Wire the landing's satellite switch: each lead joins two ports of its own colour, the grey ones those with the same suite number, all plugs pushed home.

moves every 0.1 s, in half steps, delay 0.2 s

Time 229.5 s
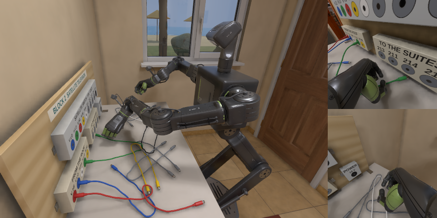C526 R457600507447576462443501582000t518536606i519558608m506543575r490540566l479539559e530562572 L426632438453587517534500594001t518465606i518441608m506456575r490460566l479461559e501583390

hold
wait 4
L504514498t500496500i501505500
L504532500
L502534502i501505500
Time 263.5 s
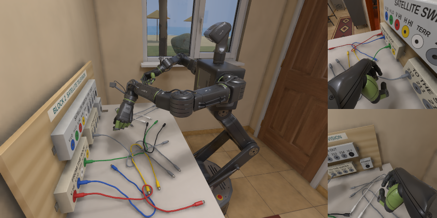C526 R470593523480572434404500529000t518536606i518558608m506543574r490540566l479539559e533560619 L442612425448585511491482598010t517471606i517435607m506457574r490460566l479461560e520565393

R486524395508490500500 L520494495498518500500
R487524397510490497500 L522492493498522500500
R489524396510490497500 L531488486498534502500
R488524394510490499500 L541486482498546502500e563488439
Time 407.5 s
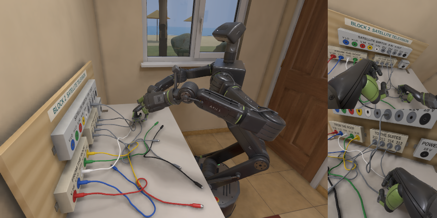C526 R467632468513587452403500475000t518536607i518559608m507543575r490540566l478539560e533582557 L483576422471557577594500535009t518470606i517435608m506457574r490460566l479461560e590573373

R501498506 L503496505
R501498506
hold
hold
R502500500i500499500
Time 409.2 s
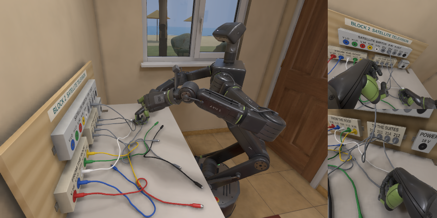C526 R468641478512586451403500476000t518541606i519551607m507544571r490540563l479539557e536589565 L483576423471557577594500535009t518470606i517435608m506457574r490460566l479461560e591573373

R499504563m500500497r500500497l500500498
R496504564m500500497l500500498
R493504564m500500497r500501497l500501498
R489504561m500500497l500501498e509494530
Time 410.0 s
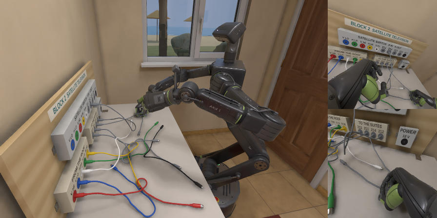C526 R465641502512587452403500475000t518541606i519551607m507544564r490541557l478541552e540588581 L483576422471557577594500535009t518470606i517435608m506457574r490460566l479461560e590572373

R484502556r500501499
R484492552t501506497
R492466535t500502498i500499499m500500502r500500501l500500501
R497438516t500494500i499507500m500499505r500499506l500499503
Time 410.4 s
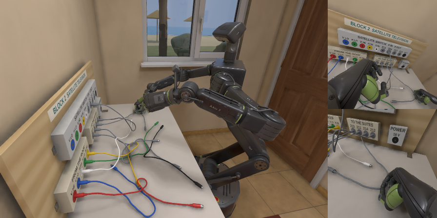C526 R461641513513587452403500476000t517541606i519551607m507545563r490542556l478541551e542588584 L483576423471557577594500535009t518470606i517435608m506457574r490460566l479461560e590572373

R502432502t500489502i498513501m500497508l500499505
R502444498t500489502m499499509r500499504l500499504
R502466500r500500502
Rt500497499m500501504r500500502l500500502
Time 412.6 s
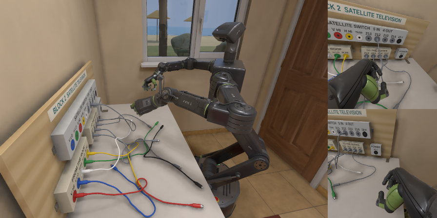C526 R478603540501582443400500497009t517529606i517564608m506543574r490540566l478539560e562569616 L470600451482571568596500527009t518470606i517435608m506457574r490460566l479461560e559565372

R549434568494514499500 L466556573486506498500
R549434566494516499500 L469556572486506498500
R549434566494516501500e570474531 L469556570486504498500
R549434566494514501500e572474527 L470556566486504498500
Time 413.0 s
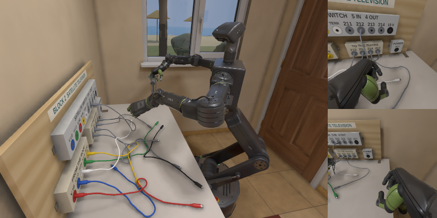C526 R488588555494580440400500510009t517529606i517564608m506543574r490540566l478539560e578564625 L462613467486579560597500522009t518470606i517435608m506457574r490460566l479461560e536564380

R549434566494514499500 L473556560486506498500
R549434566494514501500 L476554555488504498500
R549436568494516501500 L480548545490504498500
R549436566494516501500 L486534534492504501500e463504538
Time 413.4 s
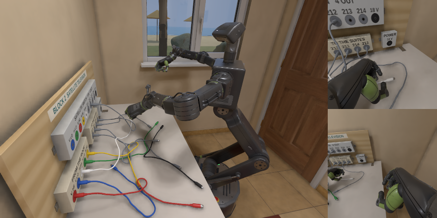C526 R499574569486576437402500521009t517529606i517564608m506543574r490540566l478539560e594559631 L456627480491585553598499519009t518470606i517435608m506457574r490460566l479461560e519567393

R547434563494514501500 L493518517
R547436563494514501500
R544440559496514501500
R539444554496514501500
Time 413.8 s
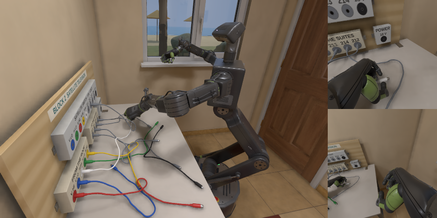C526 R509560584478573435406500533009t517529606i517564608m506543574r490540566l478539560e608557632 L454632485492586550599500517009t518470606i517435608m506457574r490460566l479461560e514567398

R532452546496512501500
R528462538498508502500
R516478521500504502500
hold
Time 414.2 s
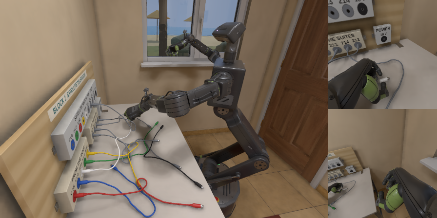C526 R516549595471571436409500541009t517529606i517564608m506543574r490540566l478539560e615557632 L454632485491586550599500517009t518470606i517435608m506457574r490460566l479461560e514567398

hold
hold
R502498498
hold
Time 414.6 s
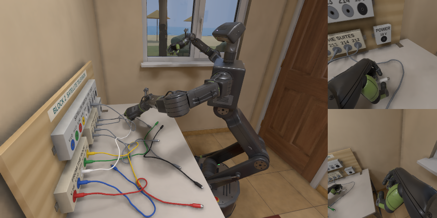C526 R517549596471571436409500542009t517529606i517564608m506543574r490540566l478539560e616557632 L454632485491586550599500517009t518470606i517435608m506457574r490460566l479461560e514568398

L503496496
R503498496
L501498496
hold
hold
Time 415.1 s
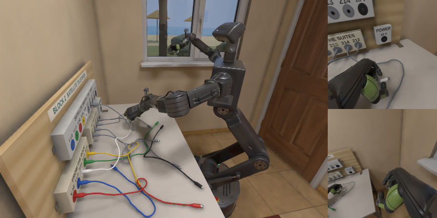C526 R517549595470571436409500542009t517529606i517564608m506543574r490540566l478539560e616557632 L454632484491586550599500517009t518470606i517435608m506457574r490460566l479461560e514567398

L495514495500502500500
L489530492
L491534494500502500500
L494530497500502500500
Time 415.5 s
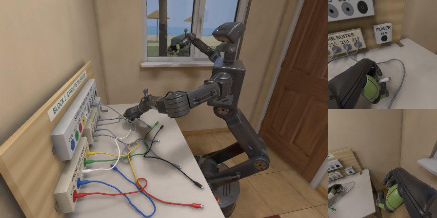C526 R517549595470571436409500542009t517529606i517564608m506543574r490540566l478539560e616557632 L452635483492586550599500516009t518470606i517435608m506457574r490460566l479461560e514569398

L498526498
L500522498
L502514498
hold
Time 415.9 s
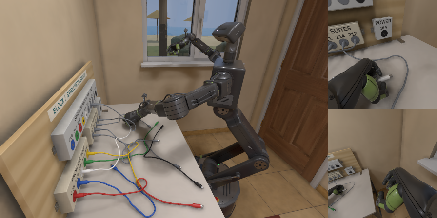C526 R517549595470571436409500542009t517529606i517564608m506543574r490540566l478539560e616557632 L451642483493587550599500515009t518470606i517435608m506457574r490460566l479461560e513572399

hold
Lt500496500i501505500
hold
Lt500496500
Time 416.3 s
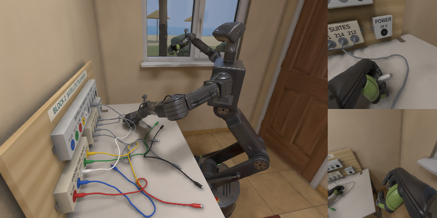C526 R517549595470571436409500542009t517529606i517564608m506543574r490540566l478539560e616557632 L451642483492586550599500515007t518469606i518437608m506457574r490460566l479461560e513572399

Li500505500
Lt499498500i500505500
Li499500500
Lt500498498i501504498
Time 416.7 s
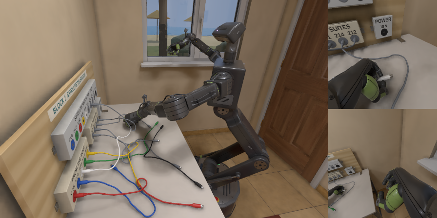C526 R517549595470571436409500542009t517529606i517564608m506543574r490540566l478539560e616557632 L451642483492586550599500515002t518466606i518441608m506457574r490460566l479461560e513572399

Lt501491495i502510494m500500497r500500498l500500498
Lt502484491i504516490r500500497
Lt501487494i502513493m500500497l501500497
Lt500492497i501508497m500500497r500500497l501499497
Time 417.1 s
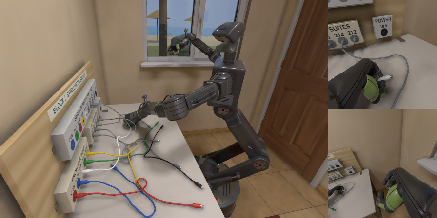C526 R517549595471571436409500542009t517529606i517564608m506543574r490540566l478539560e616557632 L451642483492586550599500515000t518465605i519443607m506457572r490460565l479461558e513572399

Lt500491496i501509496m500500497r500500497
Lt501489494i499511494m500500497r500500497l501500498
Lt501487493i502513493m500500497r500500497l500500498
Lt501485492i502515492m500500497l500500498
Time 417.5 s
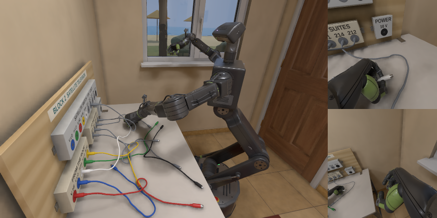C526 R517549596470571436409500542009t517529606i517564608m506543574r490540566l478539560e616557632 L451642483492586550599500515000t518465606i519443607m506457569r490460561l479460555e513572399

Lt502483490i502517490m500500497r500499497l500500498
L504490499t502482489i503517489m500500497l500499498
L510466500500496500500m500499498
L526446501500488498500t501485492i503514492m500499498r500499498
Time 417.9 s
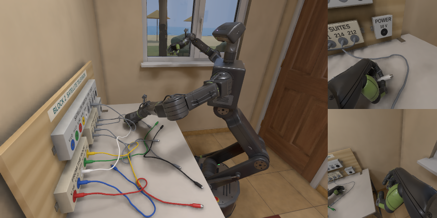C526 R517549596470571436409500542009t517529606i517564608m506543574r490540566l478539560e616557632 L452642483493587549599500515000t518465606i519444608m506457565r490460558l479460553e513572399

R504496499 L563448501501476496500t501490495i502511495m500499498l500499498e511486486
L587454493503464496500t501491496i502509496m500499498e510488488
L589452478503458496500t501489494i502511494m500499499r499499499l500499499
L578454463501458496500t501487493i503513492r499498500
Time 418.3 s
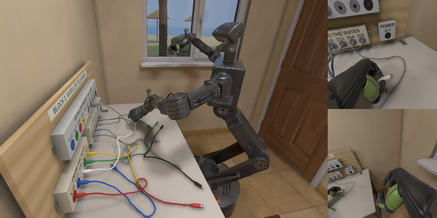C526 R517549595471571436409500542009t517529606i517564608m506543574r490540566l478539560e616557632 L463631482486586548595498532001t518465606i518443608m506455562r490459556l478459551e516569396

L559460456501464496500t502485491i503515490
L538468458503472496500t502483490i504516489m500500501r500499500
L522478467500480498500t502482489i504517488
L515484474500486498500
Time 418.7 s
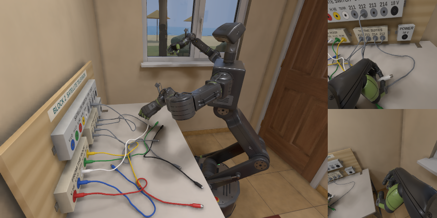C526 R517549595471571436409500542009t517529606i517564608m506543574r490540566l478539560e616557632 L476623474475586544582495556001t518465606i519444608m506455562r490457556l478458551e520567392

L513484474500488498500t502483490i504516489
L513476464500482498500t502487493i503513493m500500499r500499499
L514464444503472496500t501492496i502508496
L512454425505464497500
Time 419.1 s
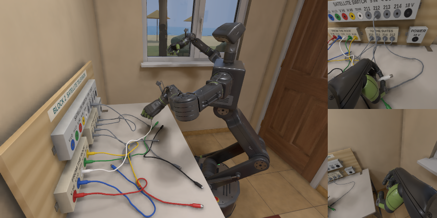C526 R517549595471571436409500542009t517529606i517564608m506543574r490540566l478539560e616557632 L478619467471586541575494566001t518465606i518444608m506455563r490457556l478458551e523566389

L503448417505460497500t501491495i502509494
L489448415503458496500t501489494i502511493m500500501
L477448415503458496500t501487493i502513492
L468448419504458499500
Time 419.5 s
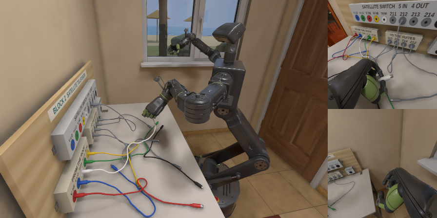C526 R517549595470571436409500542009t517529606i517564608m506543574r490540566l478539560e616557632 L477607446461586533549489587001t518465606i523444608m506455562r490456555l478458550e533564382

L457450423504458499500t502491496i497508496
L446454427504456499500
L434456435504456499500e474486518
L426460446504458499500e461482523
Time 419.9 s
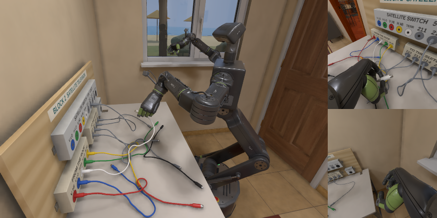C526 R517549595470571436409500542009t517529606i517564608m506543574r490540566l478539560e616557632 L468597431454586523522486596001t518465606i518444608m506455563r490456555l478458550e536562380

L417466452504458501500e452482532
L414472458504460501500t502489494i502510494
L415476464502464500500t502487493i503512493
L422486470502472502500t502485492i503513492
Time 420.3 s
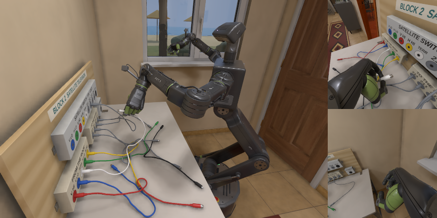C526 R517549595470571436409500542009t517529606i517564608m506543574r490540566l478539560e616557632 L450590420449585511491482598001t518465606i518444608m506455563r490456555l478458550e525558387

L429496477500484502500t502484491i503515490
L436504482500492502500t502482490i504516489
L448510486500496502500t502482489i504517488
L461510491
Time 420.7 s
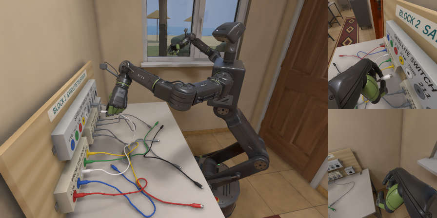C526 R517549595470571436409500542009t517529606i517564608m506543574r490540566l478539560e616557632 L434589414448585505476480595001t518465606i519444608m506455563r490456555l478458550e516557396

L480506496
Lt502485491i503514491
Lt501489495i502510494m500500499
Lt501492496i502508495
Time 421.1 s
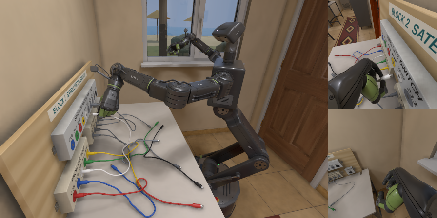C526 R517549595471571436409500542009t517529606i517564608m506543574r490540566l478539560e616557632 L428591413448585504476481595000t518465606i519444608m506455563r490456555l478458550e513557399

hold
hold
hold
L502498502
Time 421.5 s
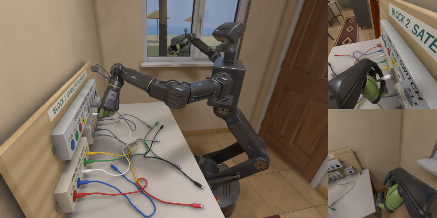C526 R517549595470571436409500542009t517529606i517564608m506543574r490540566l478539560e616557632 L428591413448585504476481595001t518465606i520443608m506455562r490456555l478458550e513557399

hold
hold
hold
L494498499501502496500
L488498500501504494500
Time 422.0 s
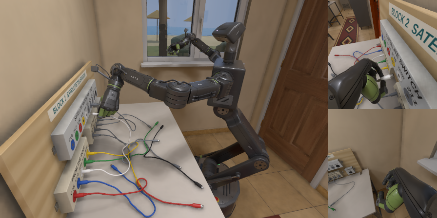C526 R517549595471571436409500542009t517529606i517564608m506543574r490540566l478539560e616557632 L428591413448585504476481595001t518465606i520443608m506455562r490456555l478458550e513557399

L486500499501504492500
L488500500501502492500
L490498500
L492496497500500498500
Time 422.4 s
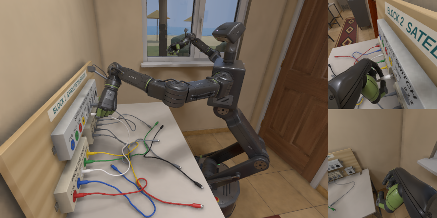C526 R517549595470571436409500542009t517529606i517564608m506543574r490540566l478539560e616557632 L425591413452588506477481595001t518465606i520443608m506455562r490456555l478458550e510557402

L492496497
L494496499
L494494499
L494492499t502489495i501510494m500500501
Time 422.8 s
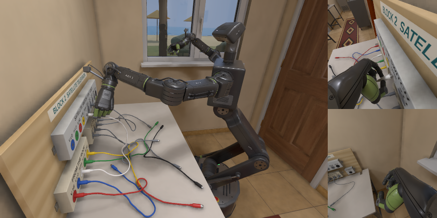C526 R517549595470571436409500542009t517529606i517564608m506543574r490540566l478539560e616557632 L423591413454588506477481595001t518465606i520443608m506455562r490456555l478458550e509557404

L494494499t503488494i502512493
Lt503486492i502514492
Lt504484491i503515491
Lt504482490i504516490
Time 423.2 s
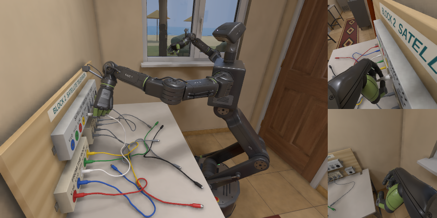C526 R517549595470571436409500542009t517529606i517564608m506543574r490540566l478539560e616557632 L423590413454589506477481595001t517465606i518443608m506455563r490456555l478458550e508556405

L496498497500500502500t505478487i505520486r500501501
L494498497499500508500t506471478i507527477l500500501
L494498497496498513500t506470476i507527476e506498491
L491498496i508528475
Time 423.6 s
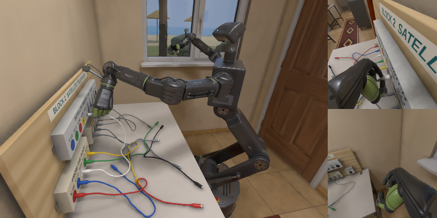C526 R517549596470571436409500542009t517529606i517564608m506543574r490540566l478539560e616557632 L422591413452588506477481596000t517464606i518443608m506455563r490457556l478458551e509557404

L484496497499500506500r500499499
L482496497
L482494497
L482496497
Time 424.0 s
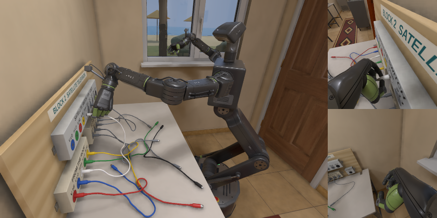C526 R517549596470571436409500542009t517529606i517564608m506543574r490540566l478539560e616557632 L421590413448585504478482596000t515462605i518441608m506455563r490457556l478458551e509556404

L482498499
L484498499
hold
hold
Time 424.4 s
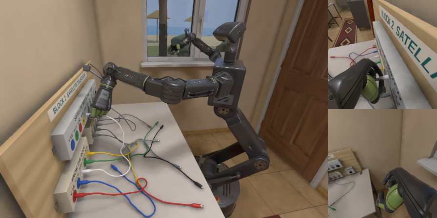C526 R517549595470571436409500542009t517529606i517564608m506543574r490540566l478539560e616557632 L420590413448585504477482596000t515462605i518441608m506455563r490456556l478458551e508556406

hold
R519492487503500496500 L496498497502500500500t508473478i508530475
R543482473507500495500 L502498498t506479485i506525482m500501502r500501502l501501501
R566474461511500496500 L502498498500500500500t504494497i502509494m500502507r500502506l501501503
R581470456513500494500 L504494499t502507502i499496499m500500508r500504507l501502504
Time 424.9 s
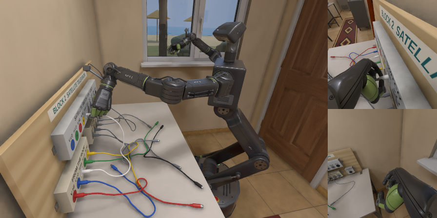C526 R520548594471572437409501542009t517529606i517564608m506543574r490540566l478539560e618556632 L420590413448585504477481595000t515462605i518441608m506455563r490457556l478458551e508556405

R583468454513500494500 L514478502500504502500t502509503i499494500m500499507r500502507l501502507
R579470457511500494500 L528460505500508502500t502510502i499493500m500499504r500501505
R567476465509498494500 L553454510499510504500t501505500
R553480475507498495500 L575458514499516506500t500501499i500499500m500500502
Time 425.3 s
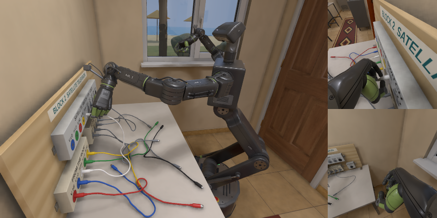C526 R537542585474579444409500542009t517529606i517564608m506543574r490540566l478539560e622554631 L421588413447585505479481596007t517469607i518437608m506455571r490460564l479461557e510555402

R529488485 L585468515499528506500m500500501
L587480516497540504500i500501500m500501501
L579494514498550502500t500499500m500501501
L569502514498556500500
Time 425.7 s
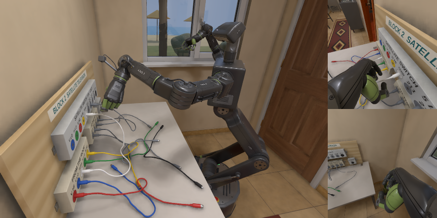C526 R546539580476582448409500542009t517529606i517564608m506543574r490540566l478539560e622553631 L437580416445583513496482598011t518471607i518435608m506456573r490460566l479461559e523557389

R502498500502500500500 L563508513496558499500
L559508513498556500500
R502498500500500500500 L557510510498556500500
L557508510498556502500e578524472
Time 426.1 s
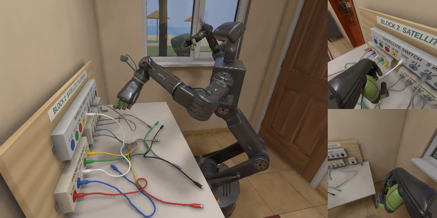C526 R546539580476582448409500542009t517529606i517564608m506543574r490540566l478539560e622553631 L453580420454583532537485592010t518471607i517435608m507457574r490460566l479461559e541561378

R500500502e504498499 L557508512498558502500e575530477
Re509494497 L555510512498556502500
L552510514498556502500
L550514513496558501500
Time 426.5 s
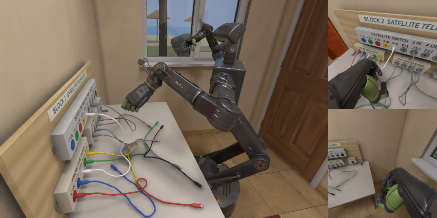C526 R546539580476582448409500542009t517529606i517564608m506543574r490540566l478539560e623552631 L466583423471584547572487568010t518471607i517435608m507457574r490460566l479461559e557567372

L547516512497558504500
L543520510498556502500
L537524511498556502500e529518499
L530528512499556504500e518518501
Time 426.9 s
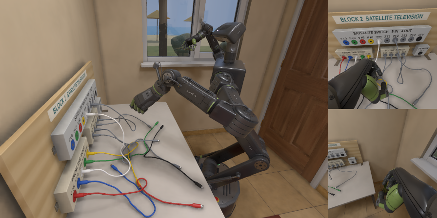C526 R546539580476582448409500542009t517529606i517564608m506543574r490540566l478539560e623552631 L478586426491584553594490532010t518471607i517435608m507457574r490460566l479461559e569570371

L525532509499556504500e508512501
L519534507499554504500
L511534508499544504500
L505528507499534504500
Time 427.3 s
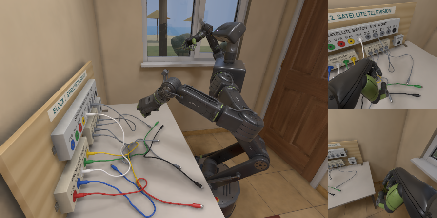C526 R546539580476582448409500542009t517529606i517564608m506543574r490540566l478539560e623552631 L485593428512585552599492490010t518471607i517435608m507457574r490460566l479461559e571573371

L501522504500526502500
L500518502500520502500
L500518502498520502500
L499524504500524502500
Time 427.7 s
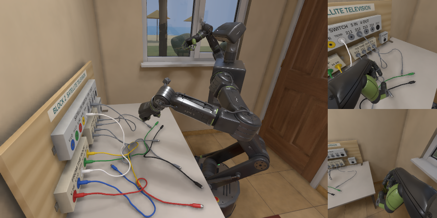C526 R546539580476582448409500542009t517529606i517564608m506543574r490540566l478539560e623552631 L487599428522585548594494466010t518471607i517435608m507457574r490460566l479461559e568573371

L499536506500536502500
L499548508500546502500
L501550508502548502500
L501546506501544504500
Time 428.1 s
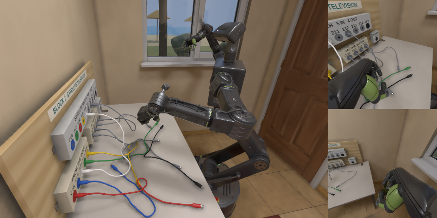C526 R546539580476582448409500542009t517529606i517564608m506543574r490540566l478539560e623552631 L487606429531586541584495445010t518471607i517435608m507457574r490460566l479461559e561570372

L503534505500534502500
L505522505500524502500
L505516505500518502500
L503516505500516502500
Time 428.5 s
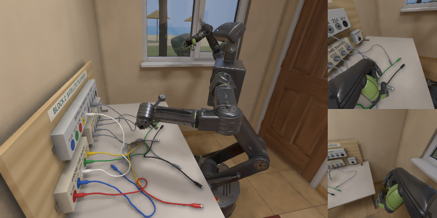C526 R546539580476582448409500542009t517529606i517564608m506543574r490540566l478539560e623552631 L488615430541586531564497423010t518471607i517435608m507457574r490460566l479461559e553568373

L505524505502526502500
L505536505502538502500
L503546505502544502500
L501548504502548502500
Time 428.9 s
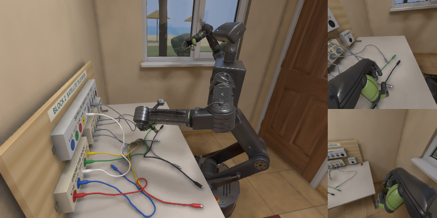C526 R546539580476582448409500542009t517529606i517564608m506543574r490540566l478539560e623552631 L489621430545586524549499413010t518471607i517435608m507457574r490460566l479461559e546565376

L502542502502542502500
L502532502502532502500
L502516500500518500500
hold
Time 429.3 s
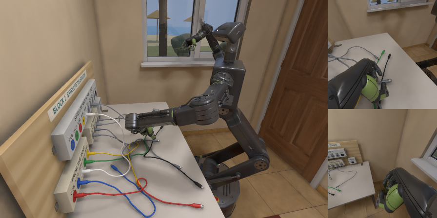C526 R546539580476582448409500542009t517529606i517564608m506543574r490540566l478539560e623552631 L490631430549587509518500402010t518471607i517435608m507457574r490460566l479461559e533563382

hold
hold
L511508506
L520520512500502500500
